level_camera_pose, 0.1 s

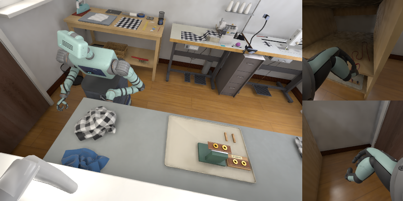R -693 1053 726, 43 75 -51, -77 0 -64, 10, tips 15 23 90, 15 56 92, 5 36 62. L -336 1012 660, -58 74 -33, -49 0 87, 0, tips 15 -32 91, 16 -43 92, 5 -38 53. Base. Camera 1558, 7 76 65, 100 -9 0
R327763431543575449423500436010t500500500i500500500m500500500 L416753415442574467451500587000t500500500i500500500m500500500 B500500500

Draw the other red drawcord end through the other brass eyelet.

Rt500501500 L416753415441574467451499587000t502490495i502508495 B500534491
